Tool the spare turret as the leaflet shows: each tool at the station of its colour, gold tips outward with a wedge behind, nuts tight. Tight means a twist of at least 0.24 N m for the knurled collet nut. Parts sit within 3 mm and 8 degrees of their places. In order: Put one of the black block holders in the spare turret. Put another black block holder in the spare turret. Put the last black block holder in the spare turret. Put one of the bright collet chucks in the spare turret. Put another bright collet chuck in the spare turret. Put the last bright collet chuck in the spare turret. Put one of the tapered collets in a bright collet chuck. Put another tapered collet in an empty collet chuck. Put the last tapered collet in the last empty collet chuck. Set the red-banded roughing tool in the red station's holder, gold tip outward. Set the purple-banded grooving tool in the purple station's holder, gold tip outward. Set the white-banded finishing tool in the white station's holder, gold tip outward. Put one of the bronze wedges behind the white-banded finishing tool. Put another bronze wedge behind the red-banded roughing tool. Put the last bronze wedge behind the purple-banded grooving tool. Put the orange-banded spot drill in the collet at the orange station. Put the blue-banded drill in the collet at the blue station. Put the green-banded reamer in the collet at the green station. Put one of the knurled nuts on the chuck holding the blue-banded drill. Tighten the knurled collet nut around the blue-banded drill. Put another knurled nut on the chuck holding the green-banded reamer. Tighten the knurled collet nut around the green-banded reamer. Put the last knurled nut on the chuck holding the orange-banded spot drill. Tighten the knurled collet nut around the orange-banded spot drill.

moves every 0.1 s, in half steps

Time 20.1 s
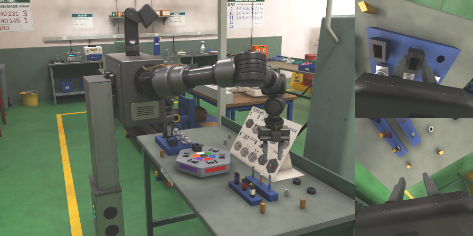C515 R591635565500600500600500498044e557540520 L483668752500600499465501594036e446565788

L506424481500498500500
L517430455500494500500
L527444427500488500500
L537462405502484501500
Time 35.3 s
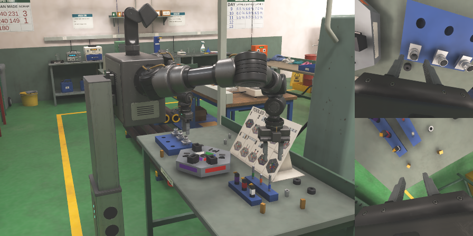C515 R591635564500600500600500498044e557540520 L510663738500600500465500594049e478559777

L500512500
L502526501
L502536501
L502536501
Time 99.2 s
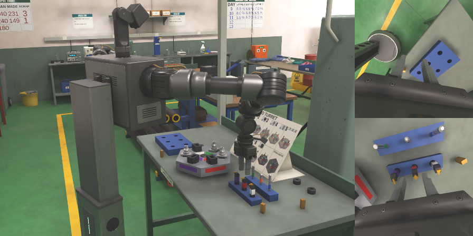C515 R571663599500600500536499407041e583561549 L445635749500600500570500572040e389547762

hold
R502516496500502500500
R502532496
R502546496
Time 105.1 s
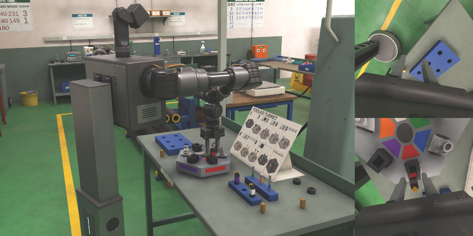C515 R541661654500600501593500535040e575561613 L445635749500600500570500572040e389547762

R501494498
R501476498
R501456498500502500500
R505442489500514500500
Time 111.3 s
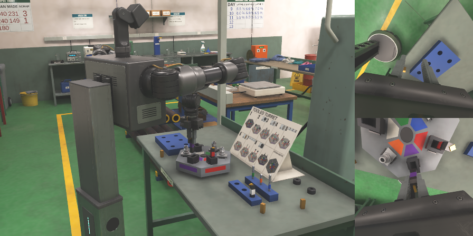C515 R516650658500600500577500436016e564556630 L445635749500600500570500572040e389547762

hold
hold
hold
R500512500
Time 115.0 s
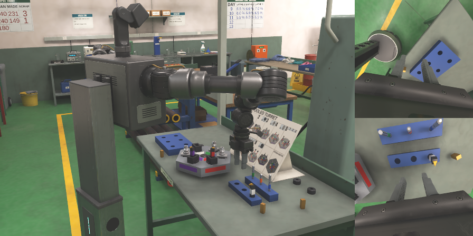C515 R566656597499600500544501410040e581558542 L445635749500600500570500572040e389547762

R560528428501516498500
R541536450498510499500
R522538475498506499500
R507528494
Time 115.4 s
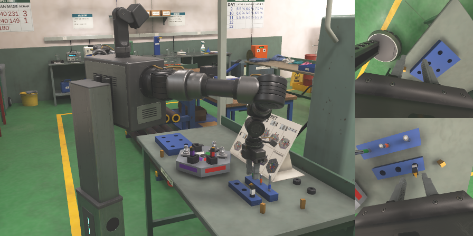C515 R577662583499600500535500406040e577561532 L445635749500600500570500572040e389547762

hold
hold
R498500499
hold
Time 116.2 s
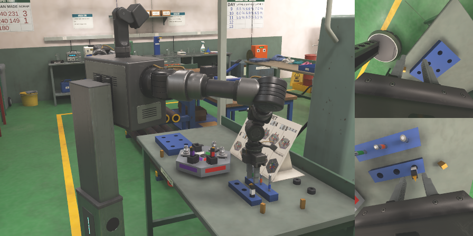C515 R577667583500600500535500406040e577563532 L445635749500600500570500572040e389547762

R501548498
R501546498
R500538500
R500522500
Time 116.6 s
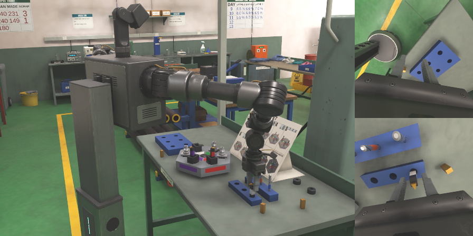C515 R577675583500600500535500406040e578567535 L445635749500600500570500572040e389547762

hold
R500500500
hold
hold
R500500500500498500460
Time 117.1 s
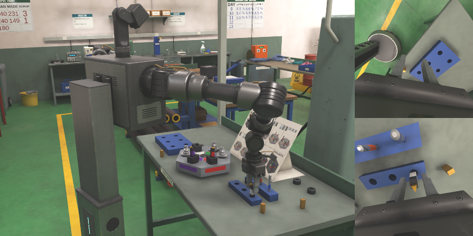C515 R577676583500600500535500406040e578568535 L445635749500600500570500572040e389547762

hold
hold
hold
hold
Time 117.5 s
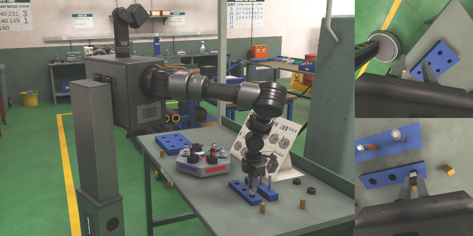C515 R577677583500600500535500406016e578568535 L445635749500600500570500572040e389547762

hold
R500492500
R500482500
R500470500
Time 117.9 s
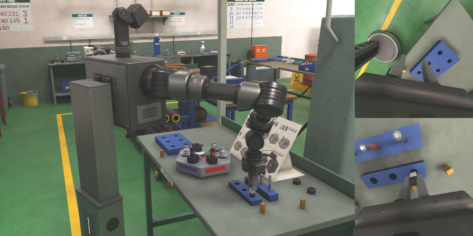C515 R577675583500600500535500407016e578567535 L445635749500600500570500572040e389547762

R498464499
R497450501
R499430502500502500500
R494412513500506500500e498458488
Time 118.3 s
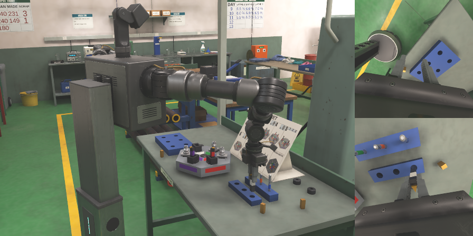C515 R577664583500600500535500406016e577563531 L445635749500600500570500572040e389547762

R487404529500512500500e502452510
R475410552500520500500
R465424576499528502500
R457446593499534502500
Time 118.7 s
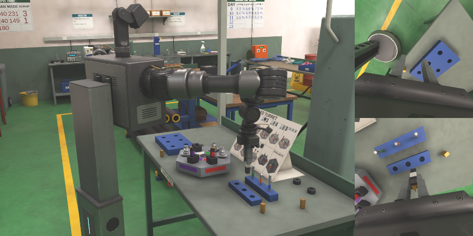C515 R572648594500600500521500402016e579555537 L445635749500600500570500572040e389547762

R455460603499538502500
R454472606500540500500
R452480606500540500500e518478628
R450484605500540500500e511478631
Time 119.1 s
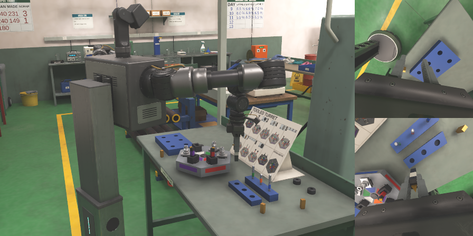C515 R564643612500600500498500400016e584551560 L445635749500600500570500572040e389547762

R450482605500542500500e502480630
R449484607502542501500e495486622
R451486607502542501500e483476624
R452486606500540500500e475468622
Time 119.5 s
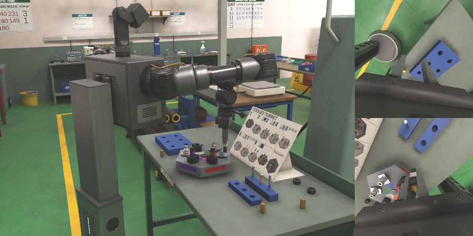C515 R553640635500600500467500406016e583547585 L445635749500600500570500572040e389547762

R454482605500540500500e466472618
R450484605500540500500e462484612
R452484606500542500500e459492604
R452484606502540501500e455496598
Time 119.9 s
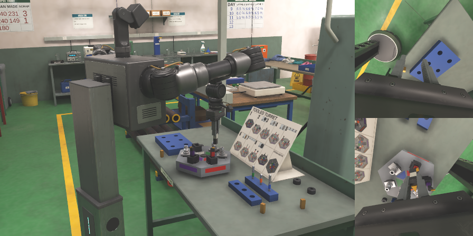C515 R544637655500600500443500418016e576543607 L445635749500600500570500572040e389547762

R452484606503542499500e450498596
R451486603503540499500e442488593
R453486604500540500500e434482591
R452490606500540500500e429488589
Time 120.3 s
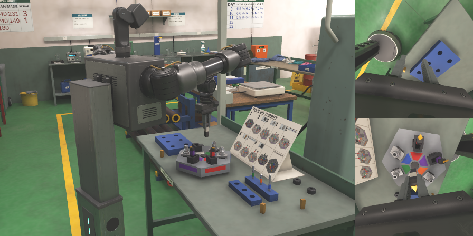C515 R535634676500600500422500437016e565541626 L445635749500600500570500572040e389547762

R452498606500540500500e428506584
R453514602503538499500e428524580
R457532595502536501500e428542575
R466552577503530499500e435550563
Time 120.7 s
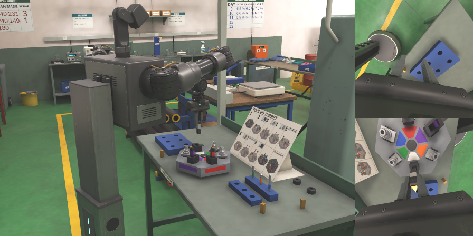C515 R525638696500600500409500458016e551545642 L445635749500600500570500572040e389547762

R478564551500520500500
R489562526501510498500
R497550507
R500528500503502499500
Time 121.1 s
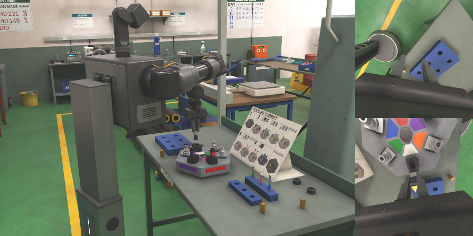C515 R523649701501600500406501465016e543554649 L445635749500600500570500572040e389547762

R502512496
hold
hold
hold
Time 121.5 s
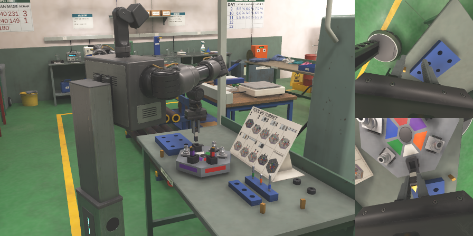C515 R523650701501600501406501465016e544556649 L445635749500600500570500572040e389547762

R502512501497500501500
R502526501
R500538500
R500542500
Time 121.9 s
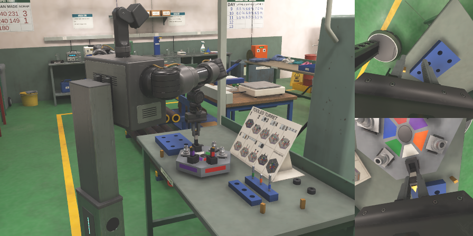C515 R523656701500600500406500466016e543559649 L445635749500600500570500572040e389547762

R501538498
R499534497
R501518498
hold
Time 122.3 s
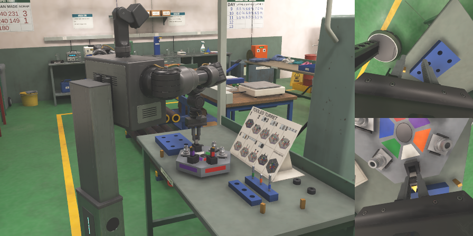C515 R524661701500600500406500465016e542564650 L445635749500600500570500572040e389547762

hold
R498500499500500500512 L500500500500500500488
L500500500
hold
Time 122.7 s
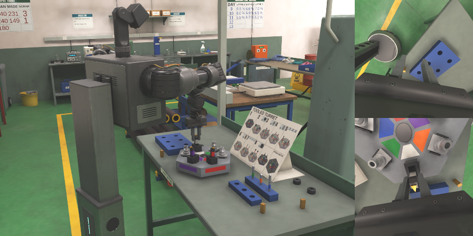C515 R523661701500600500406500465028e542564650 L445635749500600500570500572031e389547762

R500500500
R500496500 L502500496
R500476500 L512512483
R503452497500498500500 L527526468
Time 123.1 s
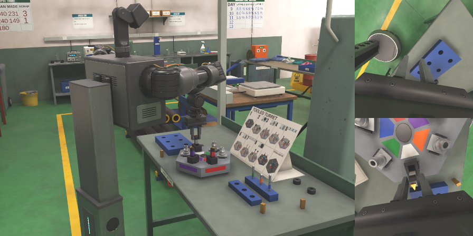C515 R523660701500600500406500465028e542563650 L445636748500600500570500572028e390547762

R514430482500488500500e526440481 L544544449e577510509
R529424463499476502500e546430465 L557558433
R548438436499458502500e563430447 L564564423
R564462412500444500500 L567564420
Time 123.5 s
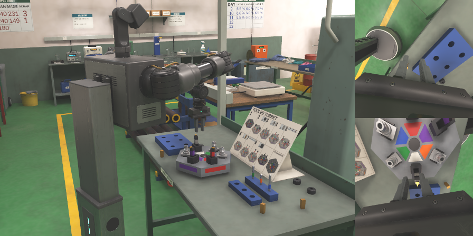C515 R530646693500600500415500447028e550551644 L457648735500600500570500572028e408551764

R572480400500436500500 L567566422
R573484399500434500500 L564566423
R572488400497434501500 L563566425
R572488400497432501500 L561568426
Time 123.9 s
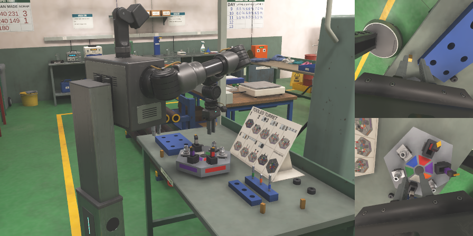C515 R544643673500600500446500416028e564543627 L469661720500600500570500572028e431561760

R573490399500432500500e554466406 L551568439
R573490397500432500500e549466402 L538564453
R573488397500432500500e545470397 L522552475
R572488400500432500500 L507538488
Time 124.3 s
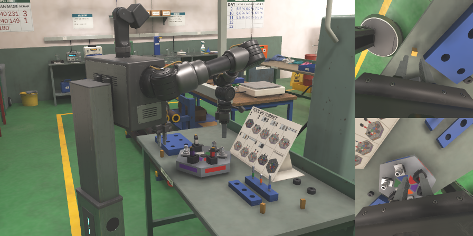C515 R558641653500600500488500401028e574537608 L476672712500600500570500572028e445572755

R571488402500432500500e538494388 L500520500
R571488402500432500500e537514381 L497508501
R572488400498434499500e530520380
R573490399498432499500
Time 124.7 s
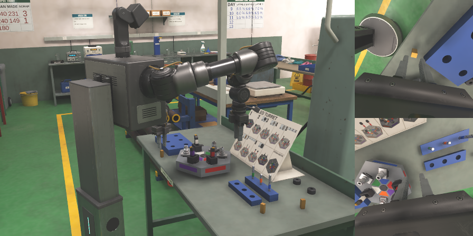C515 R572639634500600500533500406028e582538585 L476674712500600500570500572028e445574754

R573490397500432500500e512514383
R573488399500432500500 L500500500
R572488400500432500500
R570488404500434500500
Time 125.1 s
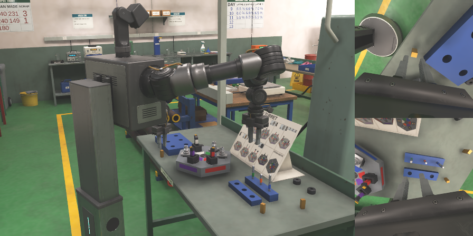C515 R586636615500600500571500430028e583540562 L476674712500600500570500572028e445574754

R563490412500440500500e489512415
R555490424498448499500e490518428
R539494445498462499500e492512453
R527496464498474499500e494502473
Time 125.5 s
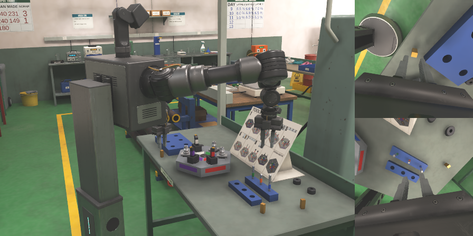C515 R596635601500600500589500455028e581542548 L476674712500600500570500572028e445574754

R513498484500486500500
hold
hold
R500500500
hold
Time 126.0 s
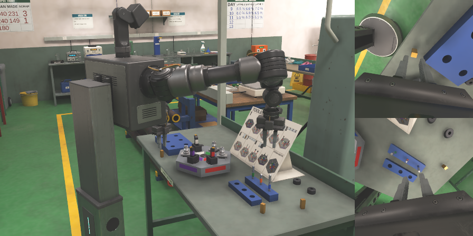C515 R597635600500600500591500459028e580542546 L476674712500600500570500572028e445574754

L501508498
L499522497500502500500
L499532497
L498532499
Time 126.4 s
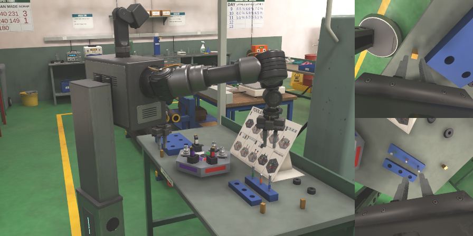C515 R597635599500600500591500459028e580542546 L476677712500600500570500571028e445577754

L500528500e504514495
L500524500
L500516500
hold
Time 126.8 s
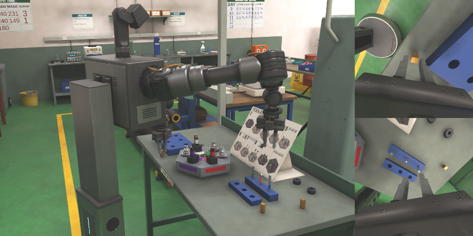C515 R597635599500600500591500459028e580542546 L476683712500600500571500571028e445580753

hold
hold
L500500500500500500472
hold
hold
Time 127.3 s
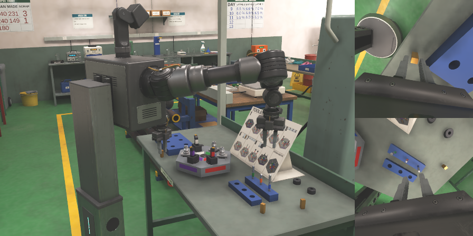C515 R597635599500600500591500459028e580542546 L476683712500600500570500571019e445580753

hold
hold
hold
L500488500
L503468499
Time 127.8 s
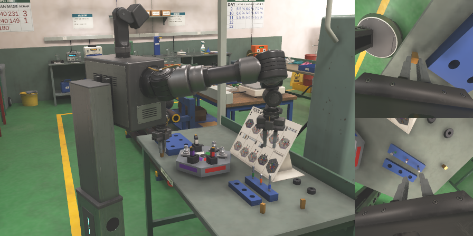C515 R597635600500600500591500459028e580542546 L476682712500600500571500571015e445580753

L516442494500504500500
L534420487500508500500
L556412481500514500500
L572414475499518502500
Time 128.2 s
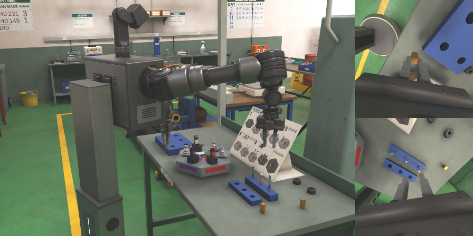C515 R597635600500600500591500459028e580542546 L482669710501600500574500567015e450570752

L583422471499520502500
L588428468500522500500
L591432467500524500500
L588434468500524500500
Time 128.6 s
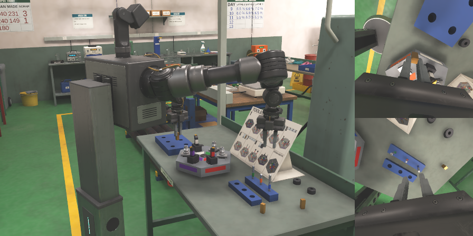C515 R597635599500600500591500459028e580542546 L501653703500600500584501554015e463559745

L591438467500522500500e560448448
L596442465501524498500e561448439
L595464467501524498500
L588490468501522498500
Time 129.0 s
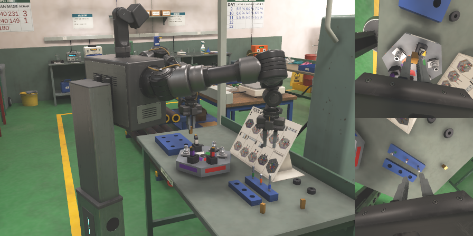C515 R597635599500600500591500459028e580542546 L519643697500600500592500540015e475550733

L565524476500516500500
L539552486500510500500
L517560496
L504552502
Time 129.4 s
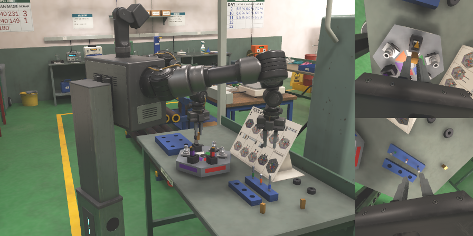C515 R597635599500600500591500459028e580542546 L526651694499600500594501534015e482555726

L499530502
hold
hold
hold
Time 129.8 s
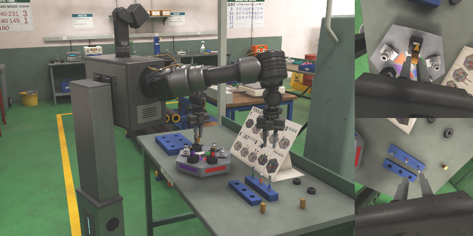C515 R597635599500600500591500459028e580542546 L526655694500600500594500534015e482558725

hold
L496512505
L493526510
L494540508
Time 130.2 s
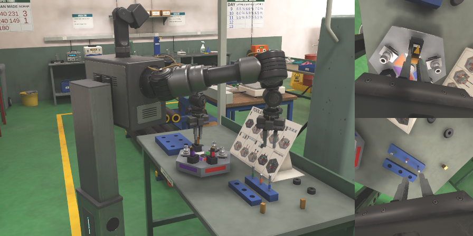C515 R597635599500600500591500459028e580542546 L525659695500600500594500534015e482560726

L498542504
L500540500
L498532499
L500518500
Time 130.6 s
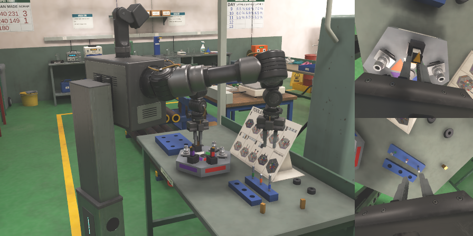C515 R597635599500600500591500459028e580542546 L525666695500600500594500535015e482565725

L498506499
hold
hold
hold
R500500500500500500512 L500502500500500500540
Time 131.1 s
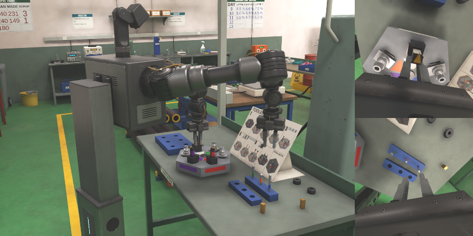C515 R597635599500600500591500459028e580542546 L525666695500600500594500535015e482566725

L500502500500500500540
L500502500500500500537
hold
hold
